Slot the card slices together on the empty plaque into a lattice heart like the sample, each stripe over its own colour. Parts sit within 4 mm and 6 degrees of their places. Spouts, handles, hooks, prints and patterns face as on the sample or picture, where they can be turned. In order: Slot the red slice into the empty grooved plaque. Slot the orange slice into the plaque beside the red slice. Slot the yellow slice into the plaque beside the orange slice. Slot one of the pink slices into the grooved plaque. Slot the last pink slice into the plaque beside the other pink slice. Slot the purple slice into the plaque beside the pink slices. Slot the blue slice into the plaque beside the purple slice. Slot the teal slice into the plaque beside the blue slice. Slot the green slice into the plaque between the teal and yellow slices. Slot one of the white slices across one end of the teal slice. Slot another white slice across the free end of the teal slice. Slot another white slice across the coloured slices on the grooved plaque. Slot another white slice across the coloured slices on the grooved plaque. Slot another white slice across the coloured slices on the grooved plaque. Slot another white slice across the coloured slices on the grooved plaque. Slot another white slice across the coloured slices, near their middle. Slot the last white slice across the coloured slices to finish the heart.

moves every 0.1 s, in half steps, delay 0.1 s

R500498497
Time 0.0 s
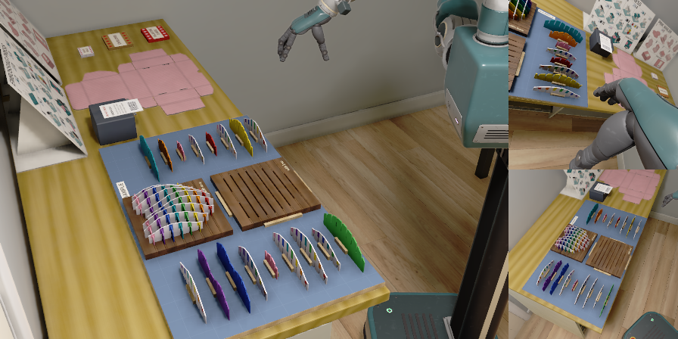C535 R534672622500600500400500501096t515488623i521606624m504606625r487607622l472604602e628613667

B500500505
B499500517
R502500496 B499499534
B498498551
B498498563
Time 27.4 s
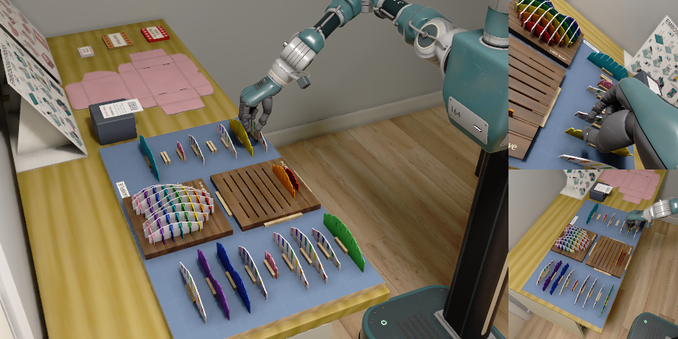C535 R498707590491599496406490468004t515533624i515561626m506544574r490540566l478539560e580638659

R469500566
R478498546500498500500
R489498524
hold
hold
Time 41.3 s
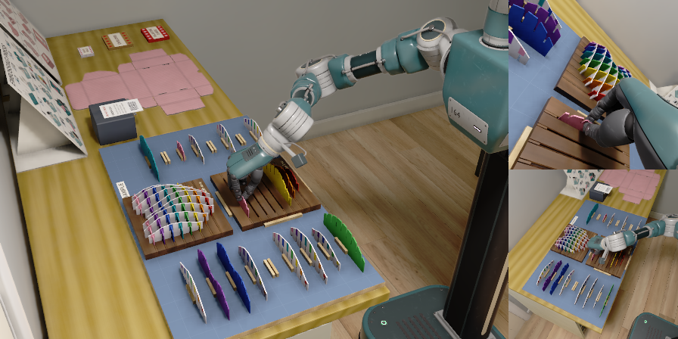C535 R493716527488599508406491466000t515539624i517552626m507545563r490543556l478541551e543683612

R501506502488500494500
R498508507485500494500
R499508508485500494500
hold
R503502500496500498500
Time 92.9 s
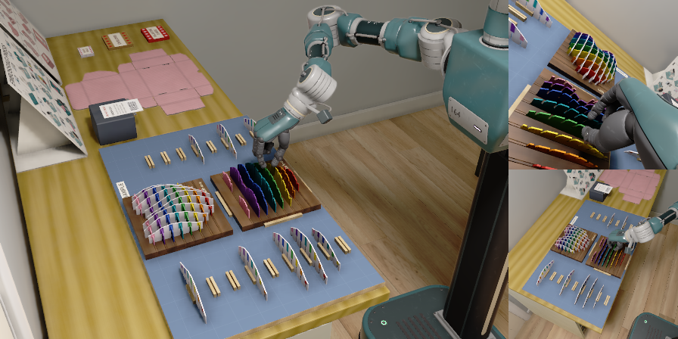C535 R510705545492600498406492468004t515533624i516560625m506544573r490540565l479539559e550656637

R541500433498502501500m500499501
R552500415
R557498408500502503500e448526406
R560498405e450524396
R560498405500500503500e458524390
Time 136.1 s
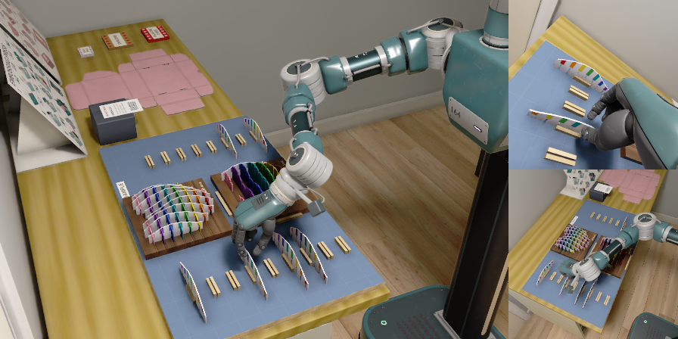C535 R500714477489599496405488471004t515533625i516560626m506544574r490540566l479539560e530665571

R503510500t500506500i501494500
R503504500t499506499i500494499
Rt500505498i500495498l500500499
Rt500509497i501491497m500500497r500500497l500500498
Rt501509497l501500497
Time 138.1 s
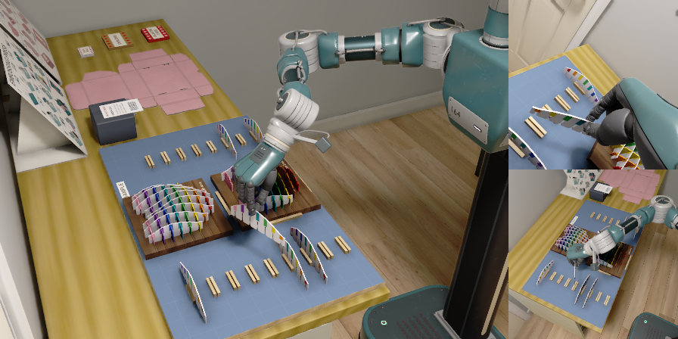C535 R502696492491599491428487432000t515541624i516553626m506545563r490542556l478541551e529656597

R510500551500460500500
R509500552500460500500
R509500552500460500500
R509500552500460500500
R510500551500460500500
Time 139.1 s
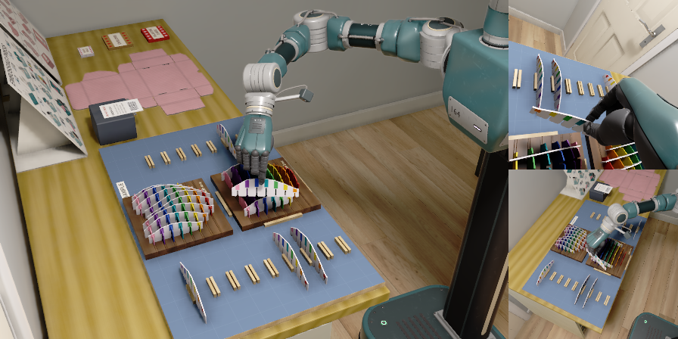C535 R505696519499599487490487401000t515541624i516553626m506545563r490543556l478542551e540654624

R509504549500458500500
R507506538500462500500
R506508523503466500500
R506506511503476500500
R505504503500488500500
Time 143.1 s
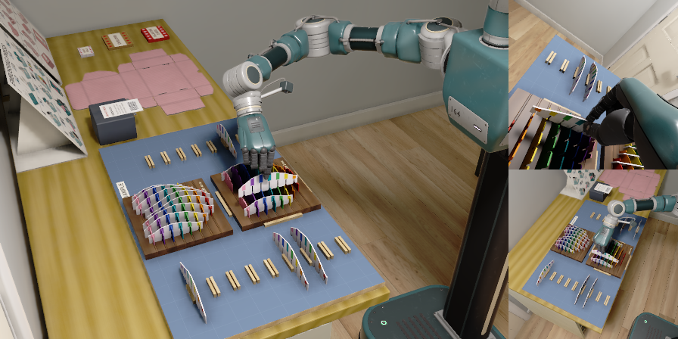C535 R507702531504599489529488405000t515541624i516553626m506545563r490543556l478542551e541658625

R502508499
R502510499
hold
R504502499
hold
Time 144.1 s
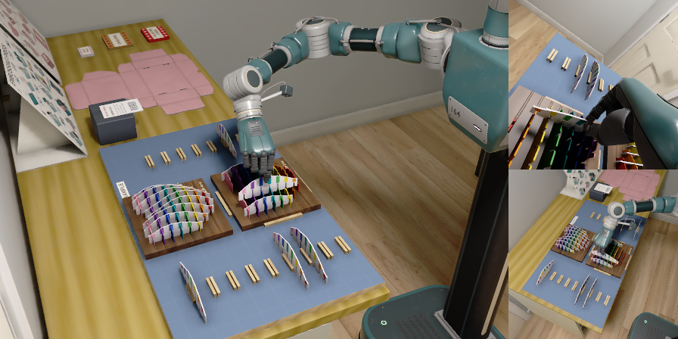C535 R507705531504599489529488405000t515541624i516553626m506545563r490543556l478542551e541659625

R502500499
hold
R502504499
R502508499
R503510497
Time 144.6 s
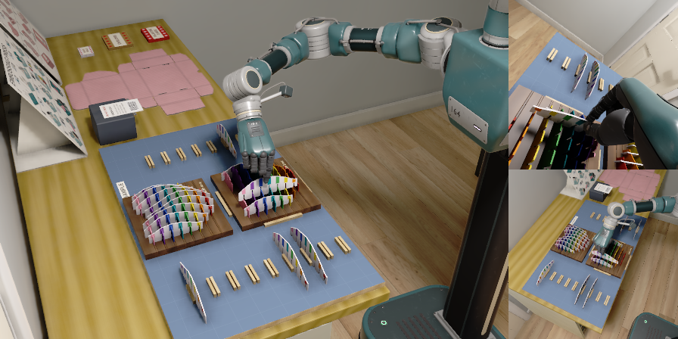C535 R507705531504599489529488405000t515541624i516553626m506545563r490543556l478542551e541659625

R504512499e499500498
R503514500e497500497
R500514500e499502498
R502514499
R504514499
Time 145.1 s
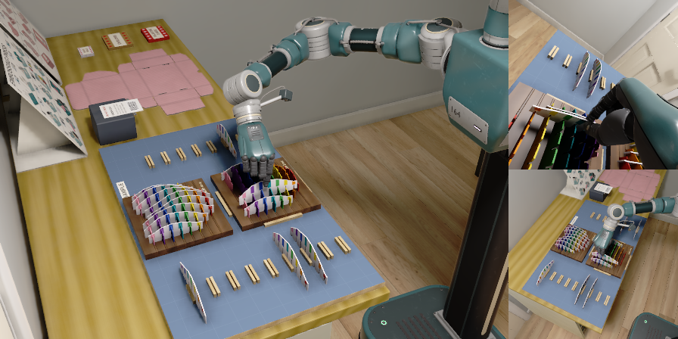C535 R507708531504599489529488405000t515541624i516553626m506545563r490543556l478542551e541659625

R504514499
R503498500
hold
hold
R504498499
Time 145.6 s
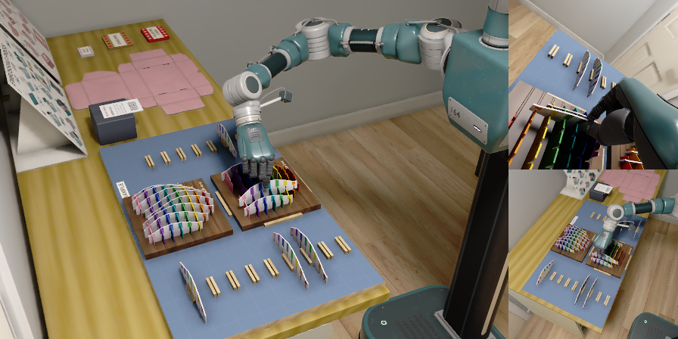C535 R507708531504599489529488405000t515541624i516553626m506545563r490543556l478542551e541660625

hold
hold
hold
hold
hold
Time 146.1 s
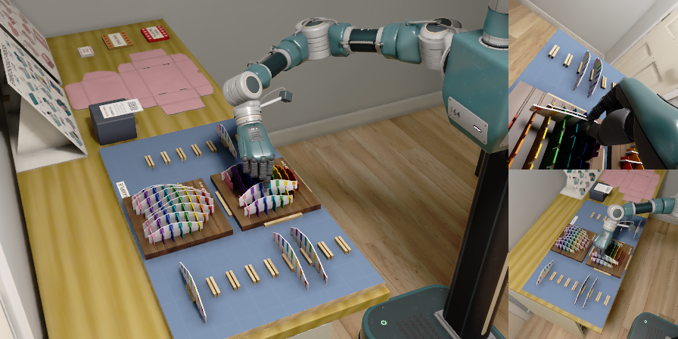C535 R507708531504599489529488405000t515541624i516553626m506545563r490543556l478542551e541660625

hold
R500502497t502513495i502486494m500500501r500500501
R498504494t503518493i504480491
R498506494
Rt503519492m500500499r500500499
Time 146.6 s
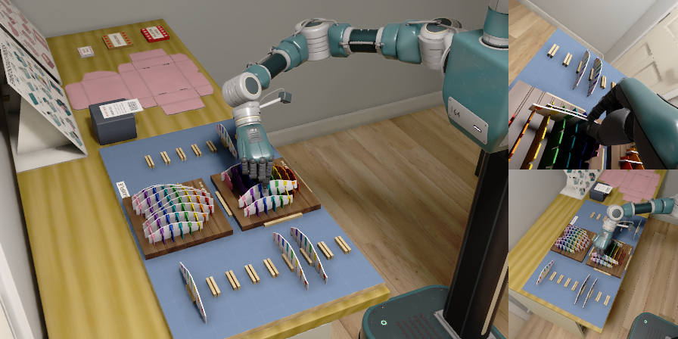C535 R506709530504599489529488405000t515541624i516552625m506545563r490543557l478542551e541660625

R502504499
hold
R506504501
R510504502
hold
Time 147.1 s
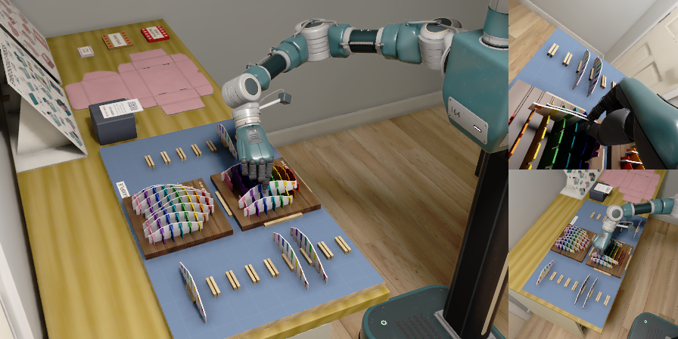C535 R506709530504599489529488405000t515542624i516553625m507545563r490543556l478541551e541660624

hold
hold
hold
hold
R506500501
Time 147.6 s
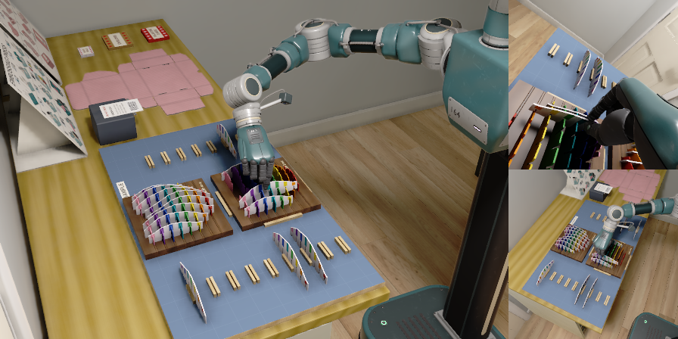C535 R507709531504599489529488405000t515542624i516553625m507545563r490543556l478541551e541660625

R506502501
R504506499
R504510499
R504514499
R502500499
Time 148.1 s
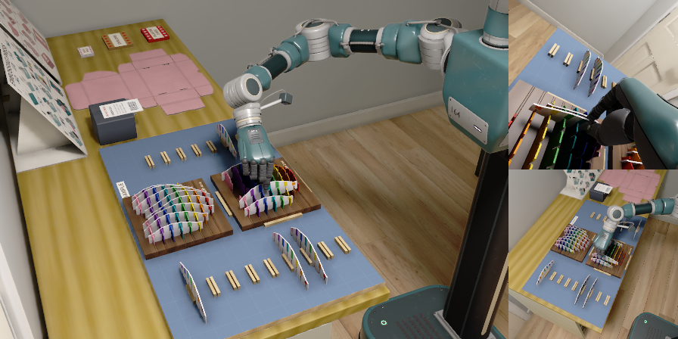C535 R507710531504599489529488405000t515542624i516553625m507545563r490543556l478541551e541661625

R504498499
hold
hold
hold
hold
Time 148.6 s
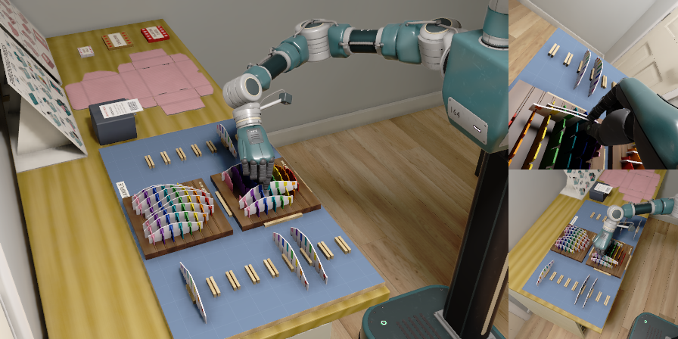C535 R507709531504599489529488405000t515542624i516553625m507545563r490543556l478541551e541661625

hold
hold
hold
Rt505518493i504480491
hold
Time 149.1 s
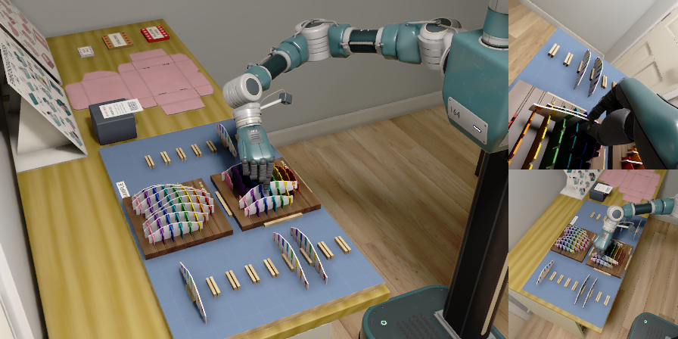C535 R507709531504599489529488405000t515542624i516553625m507545563r490543556l478541551e541661625

hold
R500502500
R497504500
R497506500
R499506498
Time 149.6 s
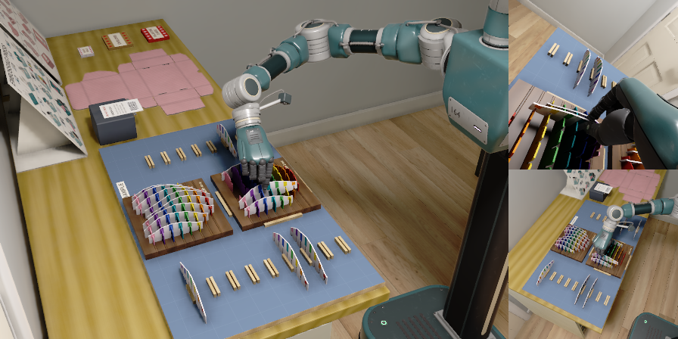C535 R506710531504599489529488405000t515542624i516553625m507545563r490543556l478541551e541661624

R499506498
R500508500
R505506503
R511506504
hold
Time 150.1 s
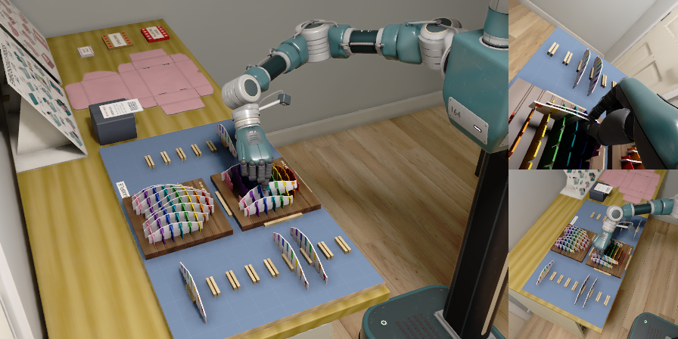C535 R506710531504599489529488405000t515542624i516553625m507545563r490543556l478541551e541661624

hold
hold
hold
hold
hold
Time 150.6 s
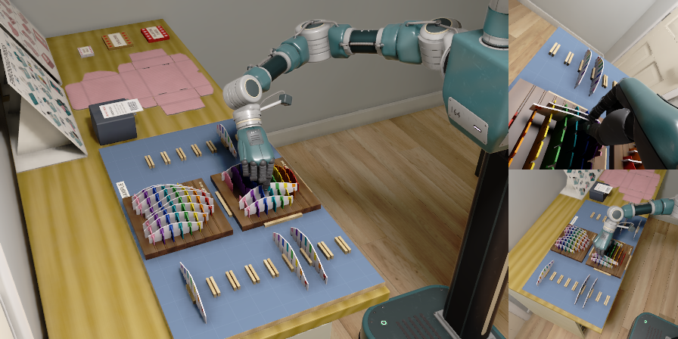C535 R507710531504599489529488405000t515542624i516553625m507545563r490543556l478541551e541661625

hold
hold
hold
hold
hold
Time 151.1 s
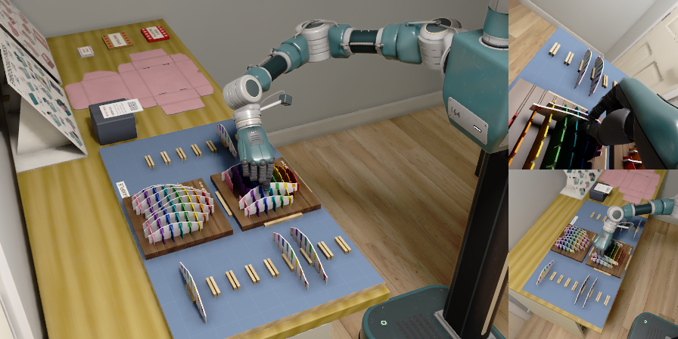C535 R507710531504599489529488405000t515542624i516553625m507545563r490543556l478541551e541661625

hold
hold
hold
hold
R502504499
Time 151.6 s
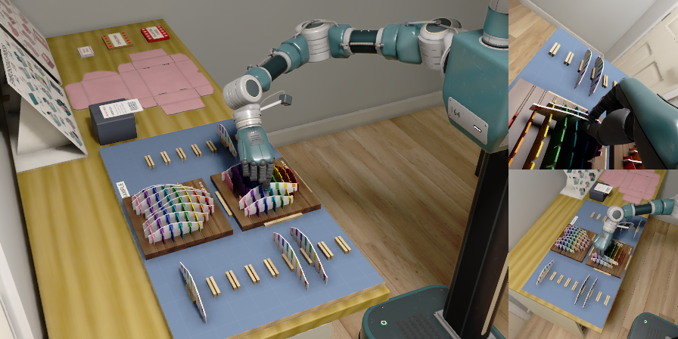C535 R507710531504599489529488405000t515542624i516553625m507545563r490543556l478541551e541661625

R499504496
R499506496
R497508497
hold
R502508499
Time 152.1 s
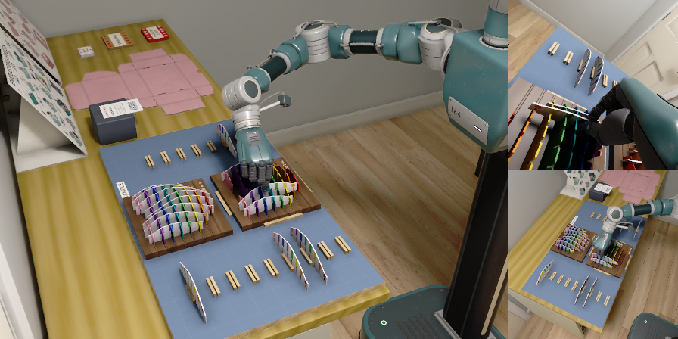C535 R506711530504599489529488405000t516542624i516552625m507545563r490543556l478541551e541661624

R507506502
R510506502
R510506502
hold
R508506501502498499500
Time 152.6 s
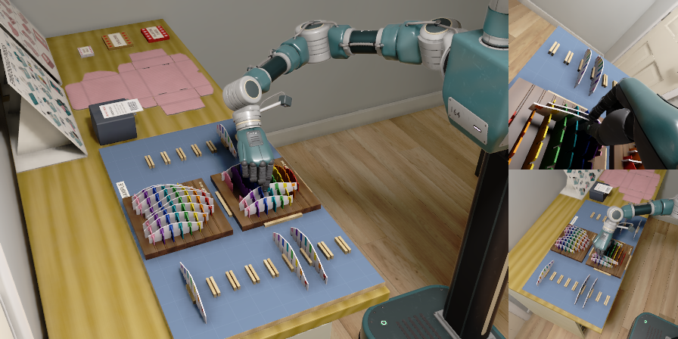C535 R506711531504599489528488405000t515542624i516553625m507545563r490543556l478541551e541661625

hold
hold
hold
R500508500t505521491i505476488
R496508498t506525489i506473486
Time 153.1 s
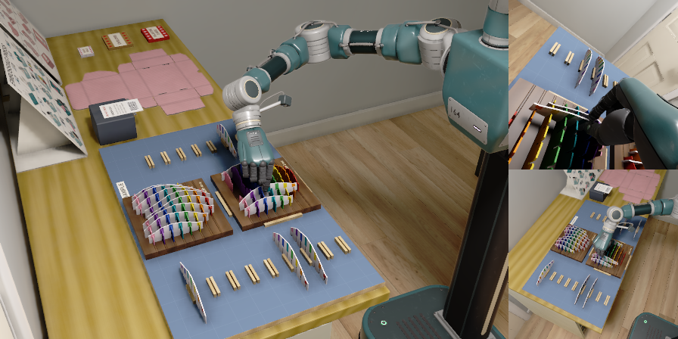C535 R507711531504599489529488405000t515542624i516553625m507545563r490543556l478541551e541661624

R496510498t505525488i506472485
R497512500
R497512500
R500514500
R504512502
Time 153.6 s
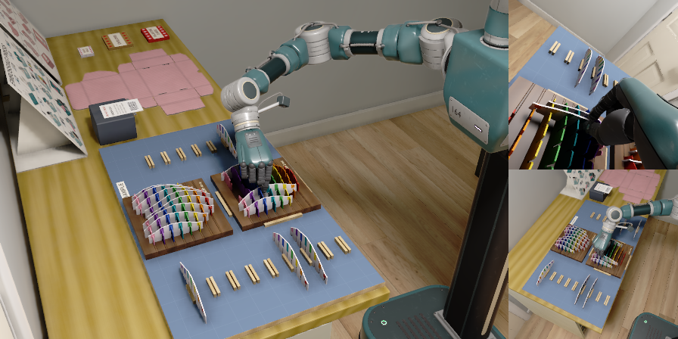C535 R506712530505599489529488405000t516542624i517552625m507545563r490543556l478541551e541662623

R509510505
hold
hold
R507510502
hold
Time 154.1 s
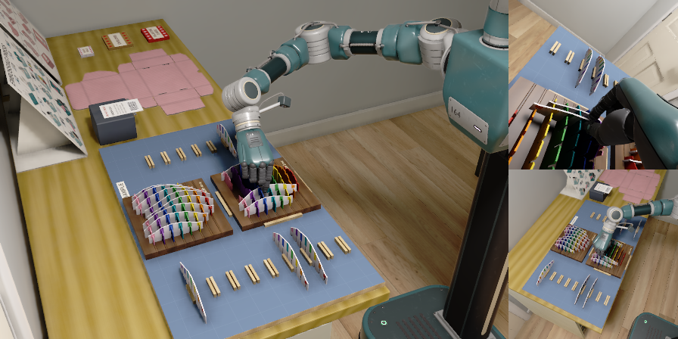C535 R506712531504599489529488405000t515542624i516553625m507545563r490543556l478541551e541662624

hold
hold
hold
hold
R502508499t506523490i506473486
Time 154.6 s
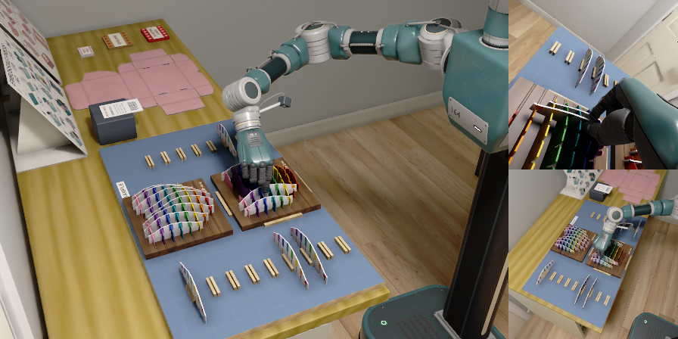C535 R506712531504599489529488405000t515542624i516553625m507545563r490543556l478541551e541662624

R499506498t505522491i505475487
R497506497t505520491i505476488
R499508498t504520492i504477489
R499510498t504519492i504478489
R500510500
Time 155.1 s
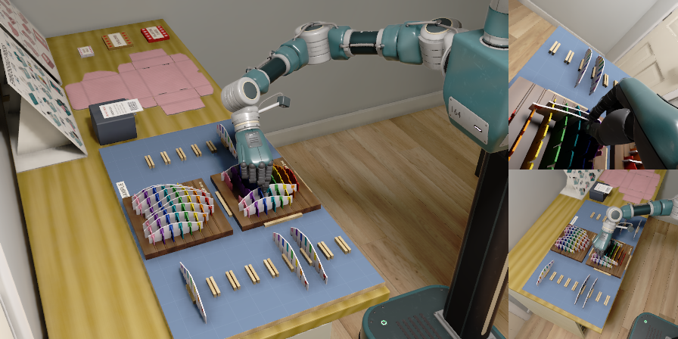C535 R506712530505599489529488405000t516542624i517552625m507545563r490543556l478541551e541662623

R506510501
R511510504t503518493i503479490
hold
hold
hold
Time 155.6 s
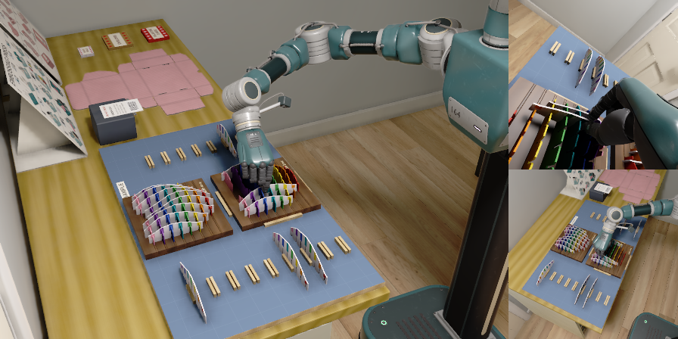C535 R506712530504599489529488405000t515542624i517552625m507545562r490543556l478541551e541662624

hold
hold
hold
R507510502
R508508504t505524489i505474486
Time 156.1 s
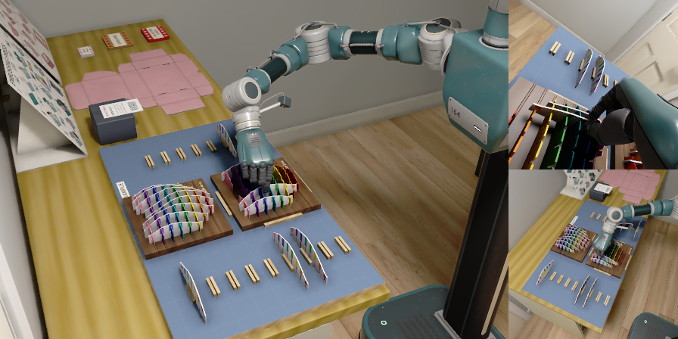C535 R506712530504599489529488405000t515542624i517552625m507545562r490543556l478541551e541662624

R509510505t505525488i505473485
R509512505t506525488
R508514504
R507516502
R506516501
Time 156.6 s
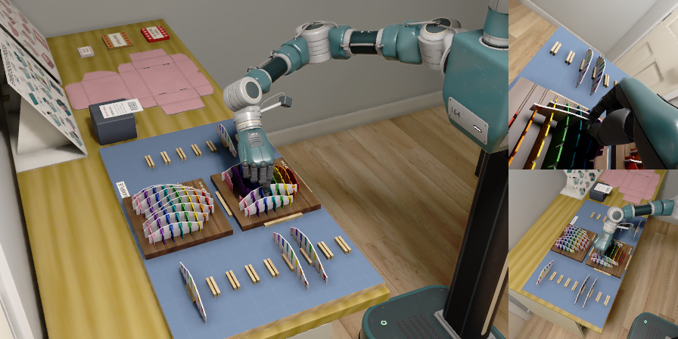C535 R507712531504599489529488405000t515543624i517553625m507545562r490543556l478541551e542662625

R504516499
R503516500
hold
hold
hold
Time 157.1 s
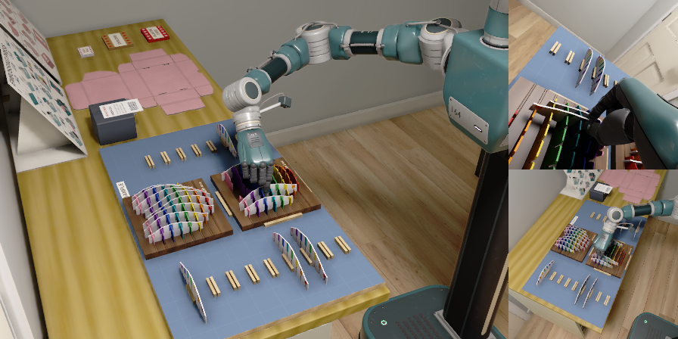C535 R507712531504599489529488405000t515542624i517553625m507545562r490543556l478541551e541662624

hold
hold
hold
hold
hold
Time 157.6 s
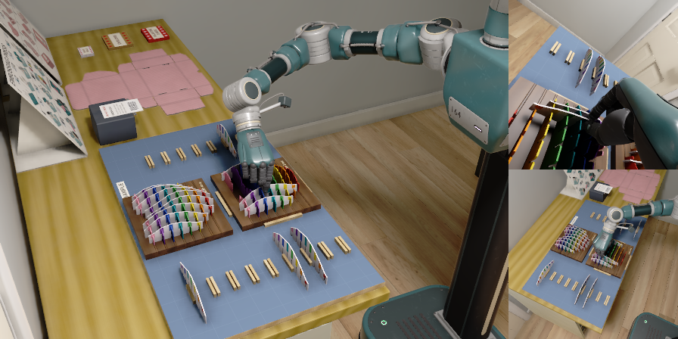C535 R507712531504599489529488405000t515542624i517553625m507545562r490543556l478541551e541662624

hold
hold
hold
hold
hold
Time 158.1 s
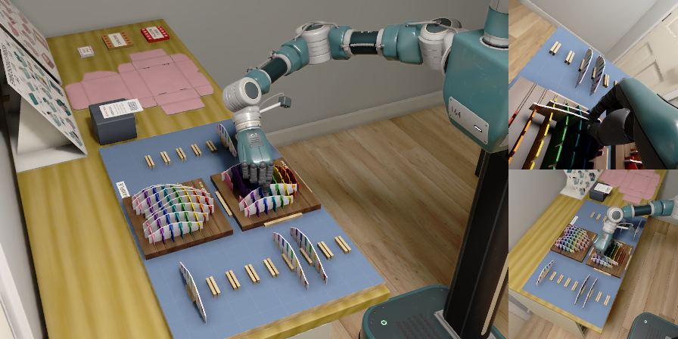C535 R507712531504599489529488405000t515542624i517553625m507545562r490543556l478541551e541662624

R500512500
R496510498
R496512498
R496516498
R497518500
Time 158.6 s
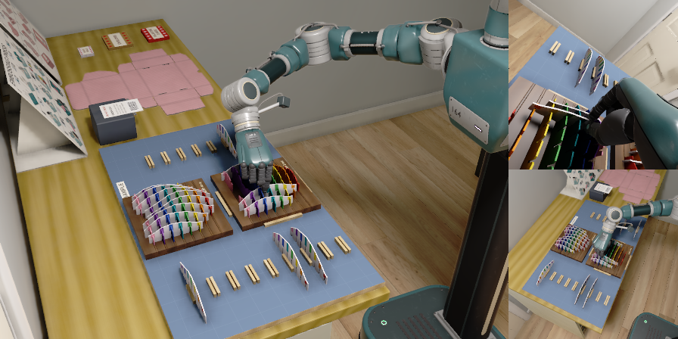C535 R506712530505599489529488405000t516542624i517552625m507545562r490543556l478541551e541663623

R500520500
R504520502
R509520505t502527487i505474486
hold
hold
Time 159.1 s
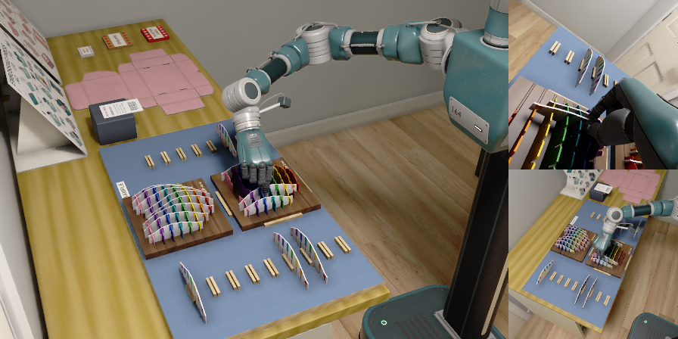C535 R506712531504599488529488405000t515543624i517553625m507545562r490543556l478541551e541663624

hold
hold
hold
hold
hold
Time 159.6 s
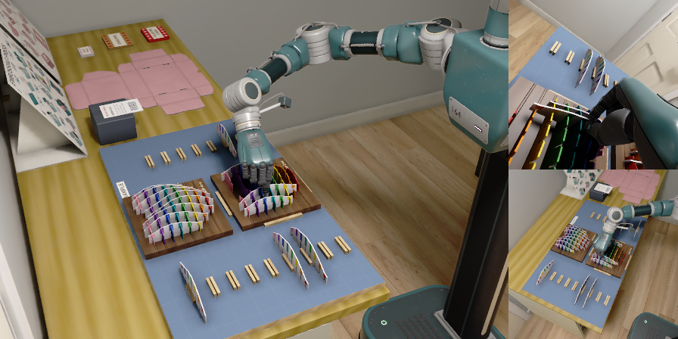C535 R506712531504599488529488405000t514543623i516553625m507545562r490543556l478541551e541663624

hold
hold
hold
hold
hold
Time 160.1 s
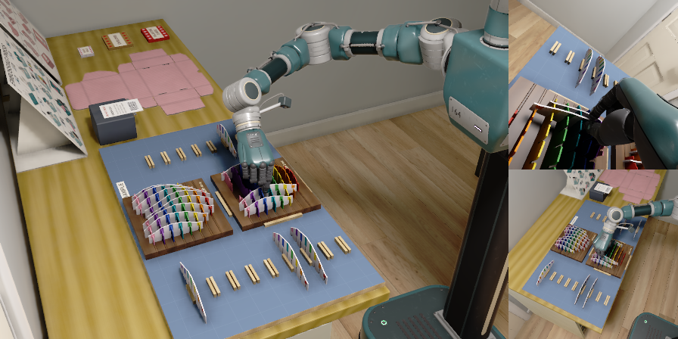C535 R507712531504599488529488405000t514543623i516553625m507545562r490543556l478541551e541663624

hold
hold
hold
hold
hold
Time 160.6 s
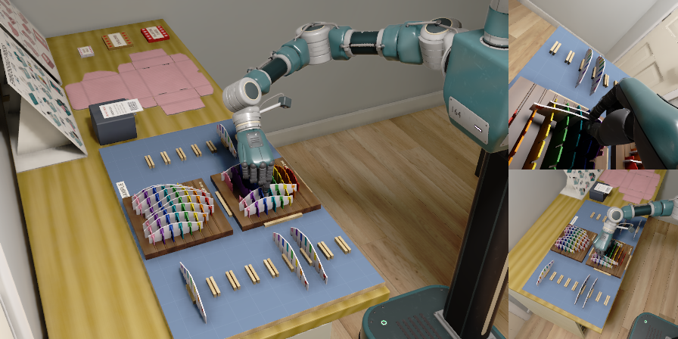C535 R507712531504599488529488405000t514543623i516553625m507545562r490543556l478541551e541663624

hold
hold
R507518502
R506508501t503521491i504478490e501492504
R506500501t503517493i503481492e498492501
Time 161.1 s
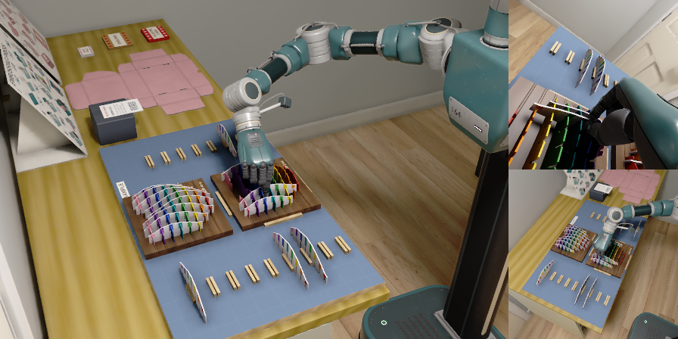C535 R507712531504599489529488405000t514543623i516553625m507545562r490543556l478541551e541663624

R503500500t503514494i503484493
R506500501t502512496i502485494
R506500501t501510496i500487494
Ri500488495
Rt501509497i500489496
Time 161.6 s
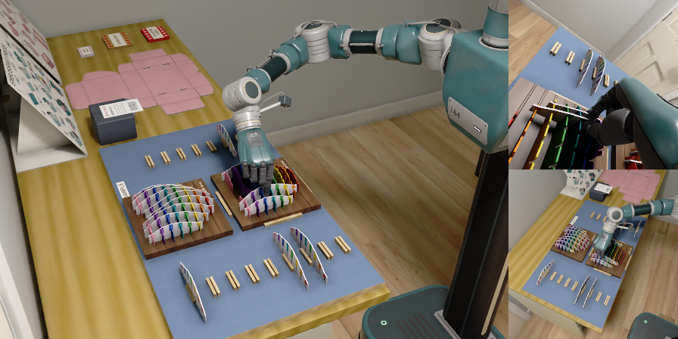C535 R507712531505599489529488405000t515542624i517554626m507545562r490543556l478541551e541661624

hold
Rt501506498i501493497
Rt500501499i500498499
R502498499t500499500i500501500
Rt500499500i500501500
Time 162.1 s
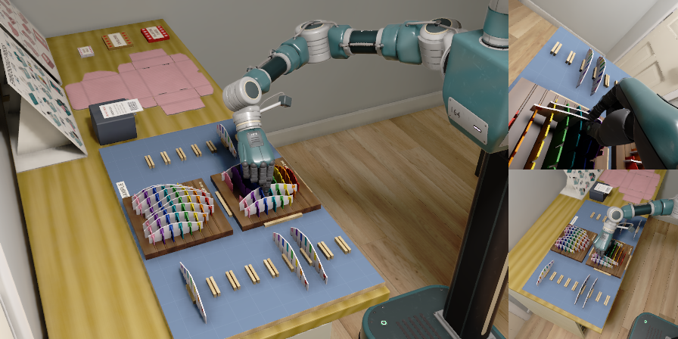C535 R507712531505599490529489405000t514541624i516555626m507545562r490543556l478541551e541661624

Rt500498500i500502500
Rt501498500i500502500
R503498497t501497500i500503500
Rm500500501r500499501l500500501
R503498497t500497501m500499505r500498504l500500503
